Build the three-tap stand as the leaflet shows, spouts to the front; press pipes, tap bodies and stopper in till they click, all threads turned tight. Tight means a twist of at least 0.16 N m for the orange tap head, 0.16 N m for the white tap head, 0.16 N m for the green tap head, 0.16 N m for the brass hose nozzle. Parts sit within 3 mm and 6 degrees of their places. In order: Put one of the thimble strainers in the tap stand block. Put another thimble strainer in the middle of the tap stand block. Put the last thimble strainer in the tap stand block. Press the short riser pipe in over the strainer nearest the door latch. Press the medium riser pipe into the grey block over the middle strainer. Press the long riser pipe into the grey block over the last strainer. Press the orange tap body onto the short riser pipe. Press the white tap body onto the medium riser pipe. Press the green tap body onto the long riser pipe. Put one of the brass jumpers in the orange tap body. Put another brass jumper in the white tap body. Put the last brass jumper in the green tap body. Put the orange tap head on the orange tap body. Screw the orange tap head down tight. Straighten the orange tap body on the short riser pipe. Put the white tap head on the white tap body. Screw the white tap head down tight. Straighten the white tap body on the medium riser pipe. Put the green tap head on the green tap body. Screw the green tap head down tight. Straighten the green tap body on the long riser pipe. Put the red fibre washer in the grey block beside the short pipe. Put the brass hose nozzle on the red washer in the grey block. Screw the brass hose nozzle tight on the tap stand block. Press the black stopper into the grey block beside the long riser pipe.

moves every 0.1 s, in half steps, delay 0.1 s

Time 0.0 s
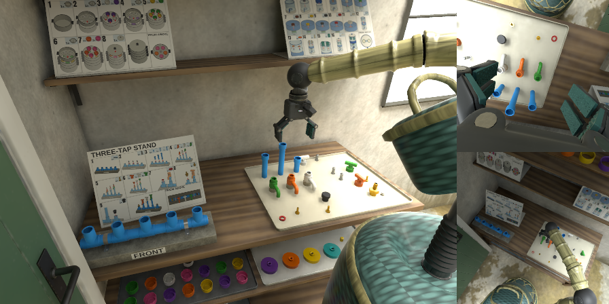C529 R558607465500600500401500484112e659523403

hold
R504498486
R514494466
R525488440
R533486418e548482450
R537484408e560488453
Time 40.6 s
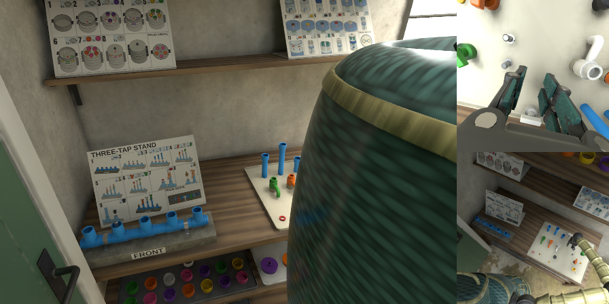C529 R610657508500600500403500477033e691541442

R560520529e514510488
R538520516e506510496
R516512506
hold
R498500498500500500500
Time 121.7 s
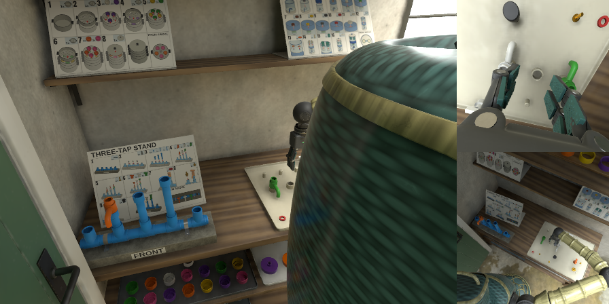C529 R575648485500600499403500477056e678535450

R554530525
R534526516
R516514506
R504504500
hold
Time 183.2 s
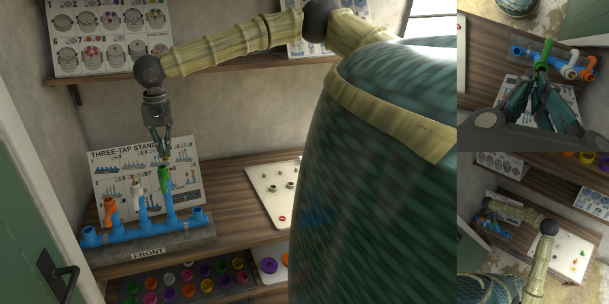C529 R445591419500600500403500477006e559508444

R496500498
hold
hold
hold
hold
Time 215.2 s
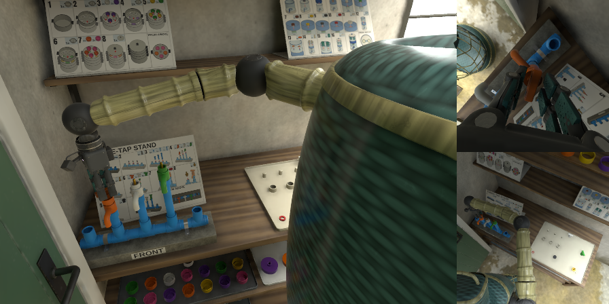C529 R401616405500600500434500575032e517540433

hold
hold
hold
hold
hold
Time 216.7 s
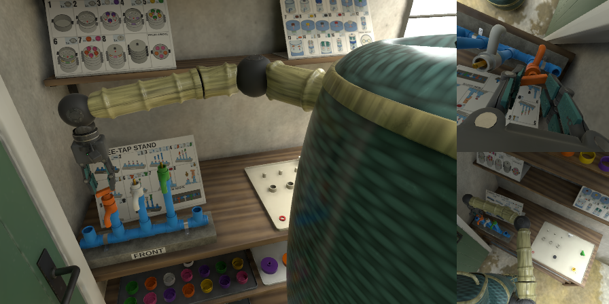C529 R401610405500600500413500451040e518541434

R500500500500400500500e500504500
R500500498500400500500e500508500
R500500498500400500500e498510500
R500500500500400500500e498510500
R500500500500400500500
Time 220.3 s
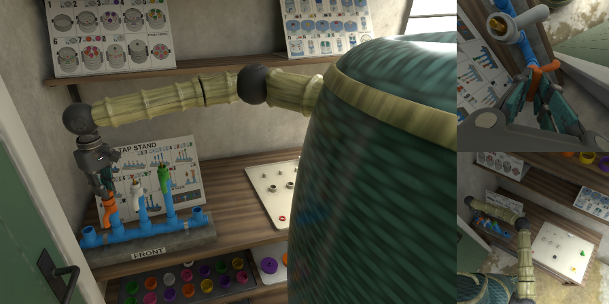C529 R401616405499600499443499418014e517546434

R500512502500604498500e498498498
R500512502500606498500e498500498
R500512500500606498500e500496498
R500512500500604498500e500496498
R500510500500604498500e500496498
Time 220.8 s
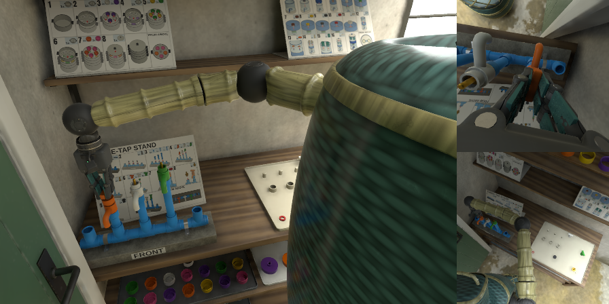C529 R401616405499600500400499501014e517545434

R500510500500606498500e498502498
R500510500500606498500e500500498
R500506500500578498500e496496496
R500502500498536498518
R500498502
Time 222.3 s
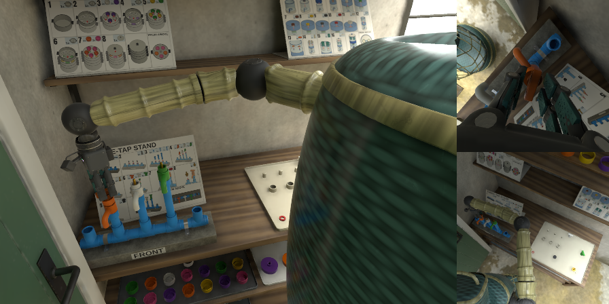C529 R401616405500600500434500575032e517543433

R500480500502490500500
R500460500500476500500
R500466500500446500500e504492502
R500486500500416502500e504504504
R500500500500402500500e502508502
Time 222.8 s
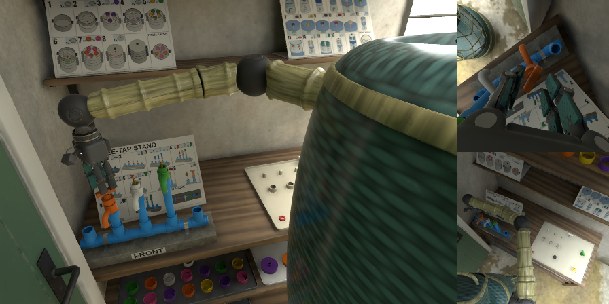C529 R401610405499600500410499544040e518540434

R500500500500400500500e500512502
R500500498500400500500
R500500500500402500500e498510500
R500500500500402500500
R500502500500400500500e498510500
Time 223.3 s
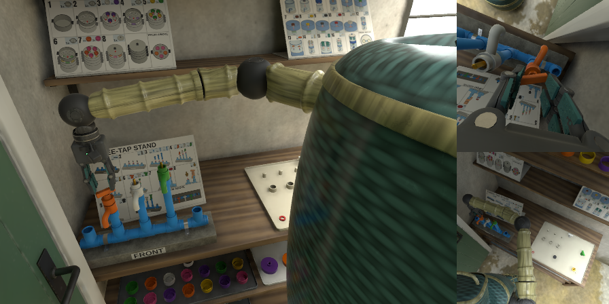C529 R401610405500600500408500462040e518542434

R500500500500400500500
R502500498500400500500e498506500
R500498500500400500500e500508500
R500500500500400500500e500508500
R500500500500400500500e500506500
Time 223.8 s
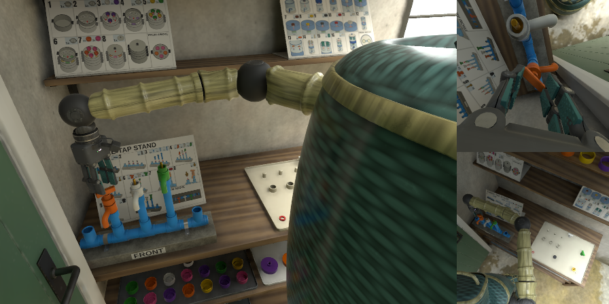C529 R401610405500600500487500401040e518544434

R500500498500400500500e500510500
R500500500500402500500
R500512500500416500500e502508500
R500534500500442500500e498522502
R500536500500470500500e500524500
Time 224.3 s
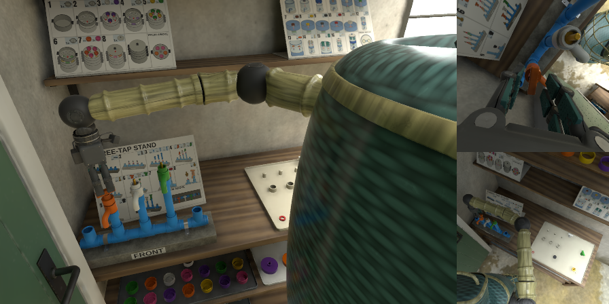C529 R401614405501600500562499421040e517548434

R500518500500488500500
hold
hold
R500500500500502502460
R500500500
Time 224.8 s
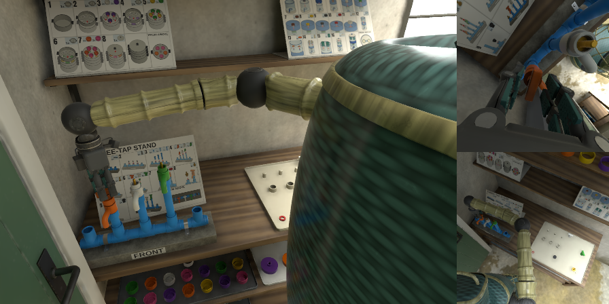C529 R401616405500600500566499425040e517549434

R500500500500500500500
hold
hold
hold
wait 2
R502504500
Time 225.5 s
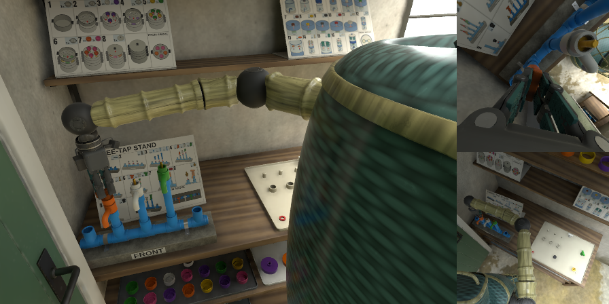C529 R401616405500600500566500425014e517549434

R502512500
R500514500500524500500
R498514500500566498500e498508498
R498514500500594498500e498510498
R500514500500602500500e498506500
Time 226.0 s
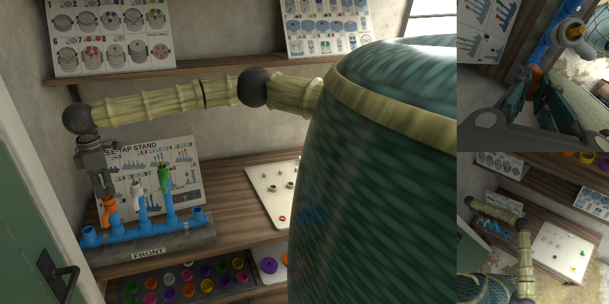C529 R401616405500600500530500405014e517549434

R500514500500604500500e498506500
R500514500498606500500
R498514500498606500500e500498500
R498514500500604498500e500506498
R500514500500604500500e498508500
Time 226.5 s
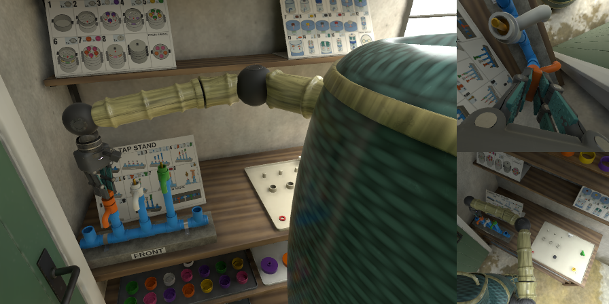C529 R401616405500600500445500416014e518547434

R500514500498606500500e502504502
R500514502498606500500
R498514500500606500500e498500498
R498514500500606500500e502504500
R500514502498604500500e502504502
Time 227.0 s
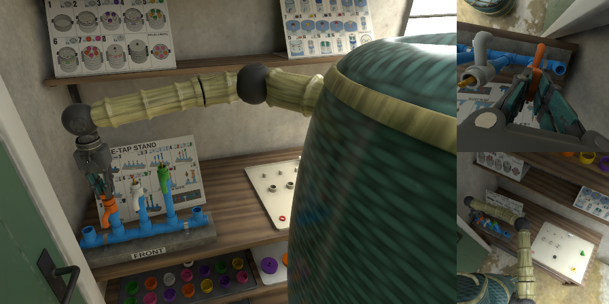C529 R401616405500600501400500499014e517546434

R500514502498604500500e502504502
R500514500500606500500e500502500
R500510500500582500500
R500504500500540500500
R500502500500512500518
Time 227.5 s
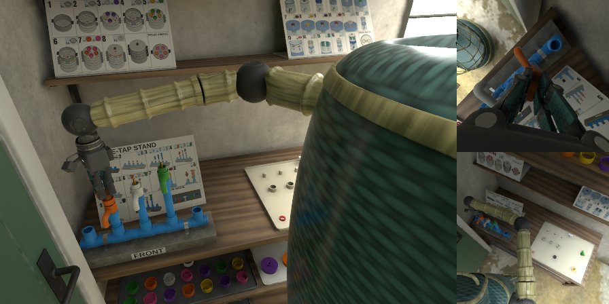C529 R401616405500600501433500574014e517545433

R500500500
hold
hold
hold
hold
R500478500500488500508e504494502
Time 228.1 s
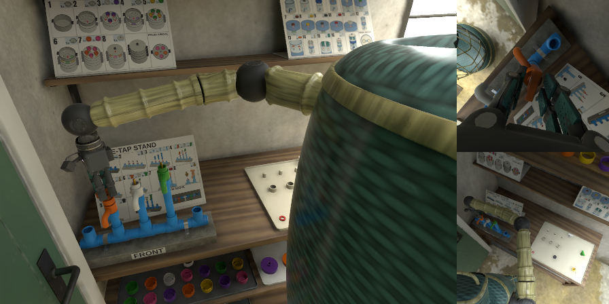C529 R401616405500600501434500576032e517544433

R500458500498470500500e502488502
R500466500498442500500e504490502
R500490500500416500500e500502500
R500502500500402500500e500506500
R500502500500400500500e498508500
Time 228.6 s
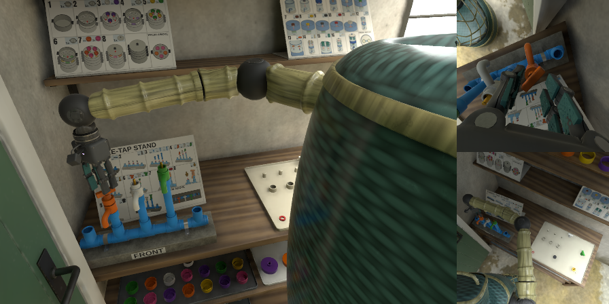C529 R401611405500600500406500534040e518543434

R500500500500400500500
R500500498500400500500e502504500
R500498498500400500500e500508500
R500500500500402500500e504508502
R500500500500402500500e504510502
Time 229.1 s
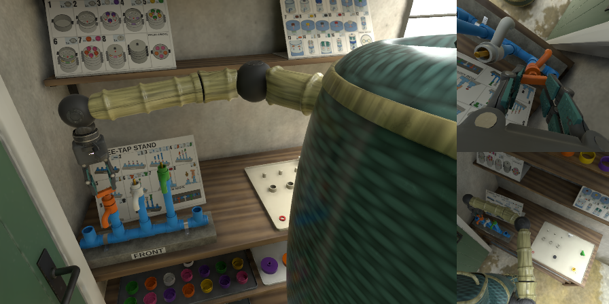C529 R401611405500600500423500436040e518545434

R502500500500400500500
R500500500500400500500e502502500
R500500500500400500500e500510500
R500500500500400500500
R500500500500400500500e502500500
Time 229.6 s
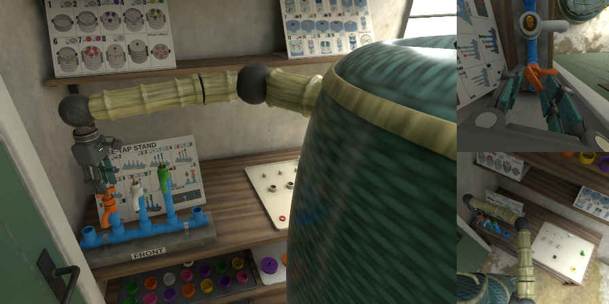C529 R401611405500600500507500400040e518546434

R500500498500400500500e502506500
R500514498500418500500
R500534500500446500500e498522500
R500536500500472500500
R500518500
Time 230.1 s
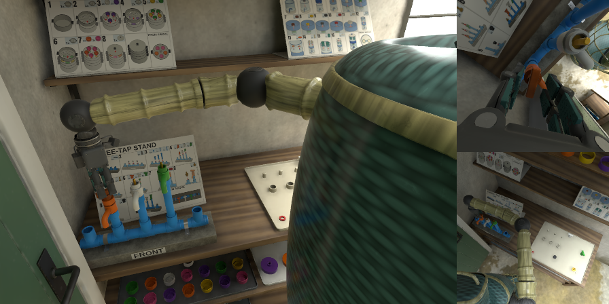C529 R401616405501600500565500424040e517550434

hold
R502498498500500500460
R500498500
hold
R500500500
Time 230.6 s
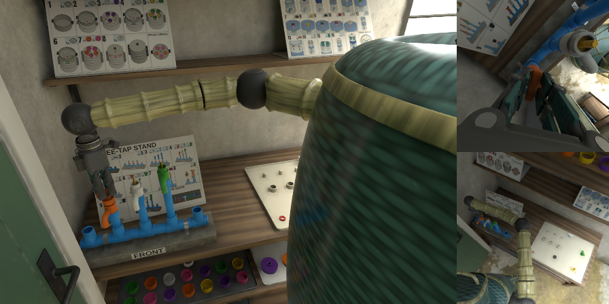C529 R401616405501600500566500425014e517550434

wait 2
R500502500
R500506500
R500514500
R500516500500528500500
R500516500500570500500e504508502
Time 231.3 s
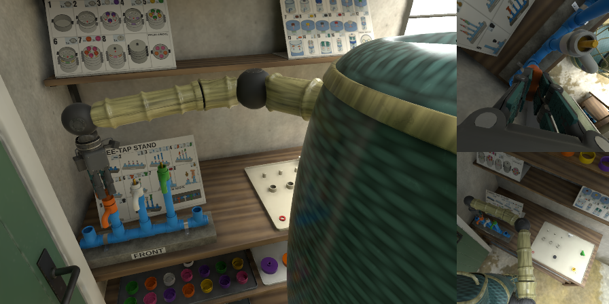C529 R401616405500600500566500425014e517550434

R500516500500596500500e502512502
R500516500500604500500e498510500
R500516500500604500500e498504500
R498516500500604500500e502504500
R498516502500606500500e500506500
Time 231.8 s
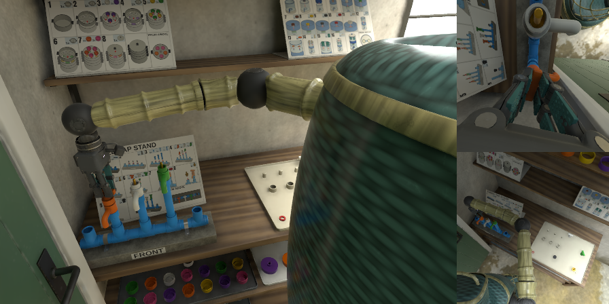C529 R401616405500600500480500402014e517549434

R498516502500606500500e502506502
R500516500500604500500e502506502
R500516500500604500500e502504502
R500516502500606500500e500502500
R498514502500606500500e500504500
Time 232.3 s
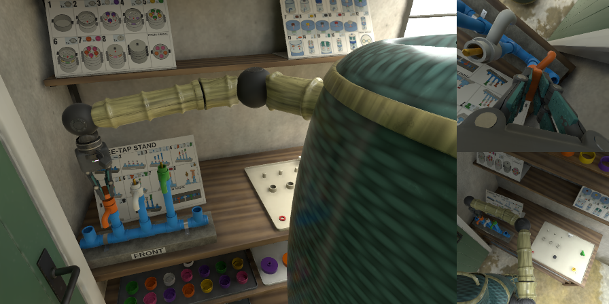C529 R401616405500600500412500453014e517549434

R500514500500606500500e498506500
R500514500500606500500e498504500
R500514502500604500500
R500514502500604500500e498502500
R500510500500578500500
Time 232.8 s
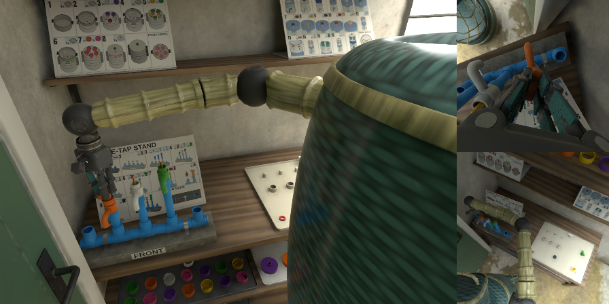C529 R401617405499600500417500556014e518547434

R500504500500536500518
R500502500
hold
R500500500
hold
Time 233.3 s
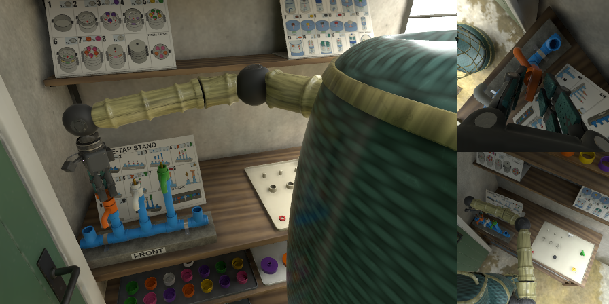C529 R401617405499600500434500575032e518547434

hold
R500496500500498500508
R500476500500490498500
R500458500500474498500
R500468498500442500500e500492500
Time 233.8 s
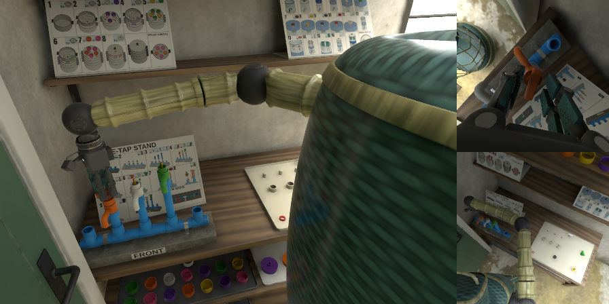C529 R401613405500600500430500571040e517544434

R500490500500414500500e504506502
R500502502500402500500e498508500
R500502500500402500500
R500500498500402500500e500504500
R500498498500400500500e500510500
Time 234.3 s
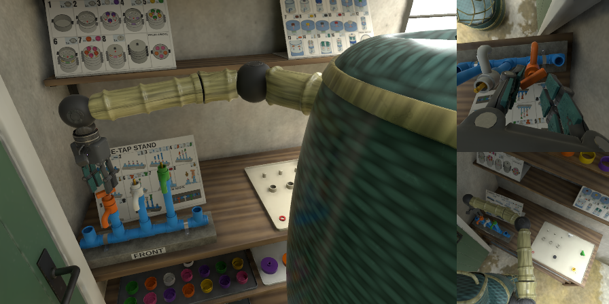C529 R401611405500600500400500497040e518545434

R500500500500400500500
R500502502500400500500e498506500
R500502500500400500500
R500500498500400500500e500506500
R500498500500400500500
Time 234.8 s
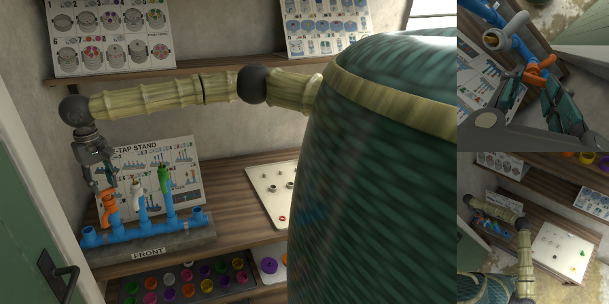C529 R401611405500600500444500417040e518546434

R500500500500400500500e500506500
R500500500500400500500
R500500498500400500500e500506500
R500498500500402500500
R502516500500420500500e498512500
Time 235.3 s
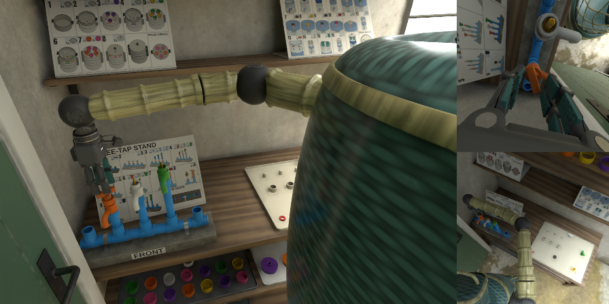C529 R400611405500600500535500406040e517546434

R500536500500446500500e502524500
R500534500500470500500e500520502
R500516500
hold
R500498498500500500460
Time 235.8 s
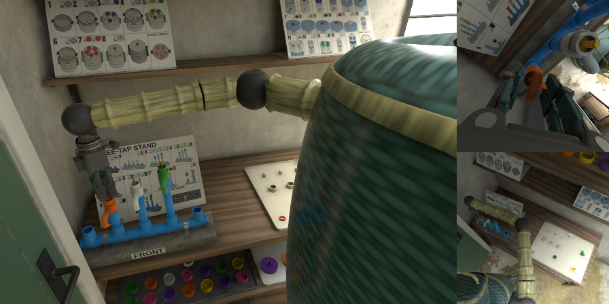C529 R401617405500600500566500425040e517550434

hold
hold
hold
hold
R502500500
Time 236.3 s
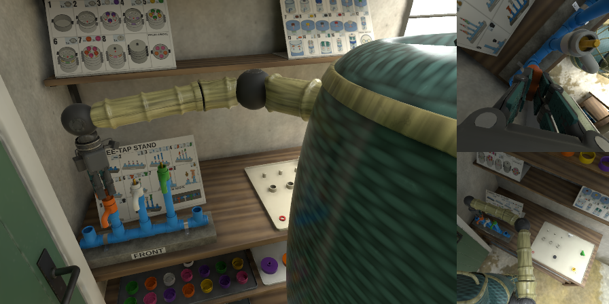C529 R400617405500600500566500425014e517550434

hold
R500512500
R500526500500502500500
R500532500500526500500e502520500
R500534502498564500500e502522502
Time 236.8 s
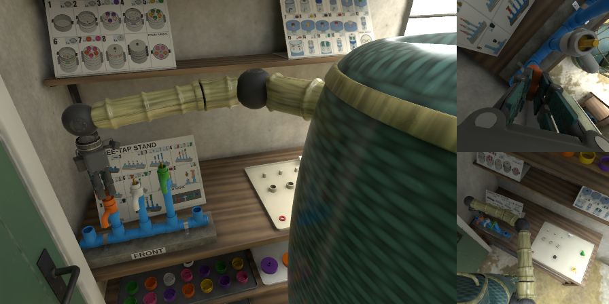C529 R401617405499600501560501420014e517550434

R498534502498588498500e502518500
R500534500500596498500e502518500
R500534500500598500500e502520502
R500532502498598500500e502516502
R498532502498598500500e500514500
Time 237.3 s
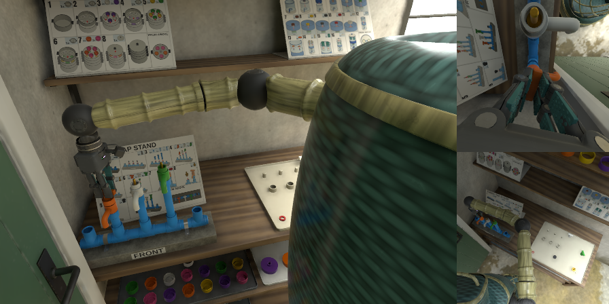C529 R401617405499600500477500403014e517551434

R498532502498596498500e502514500
R500532500500596500500e502516502
R500532500500598500500e502518502
R498532500498598500500e500514500
R498532500500598498500e500514498
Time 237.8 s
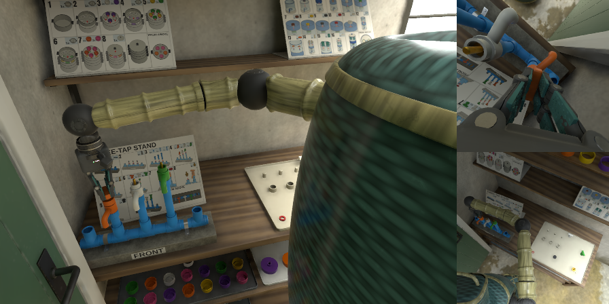C529 R401617405500600500413500450014e517550434

R498532500500598498500e498514498
R500532500500596500500e502514502
R500532502500572500500e502514502
R498532500500534500500
R498532500500510498500
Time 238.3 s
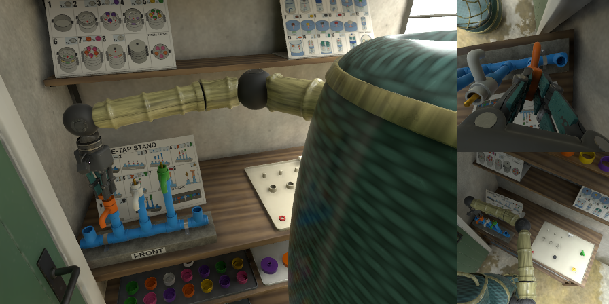C529 R401617405499600500403499523014e517550434

hold
hold
R498522500
R498506500500502500540
R498500500500502500540
R500500500500502500540
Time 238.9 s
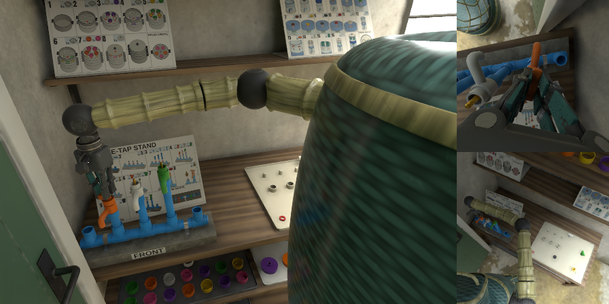C529 R401617405500600500403500525017e518549434

R502500498500500500535
hold
R500500500
hold
hold
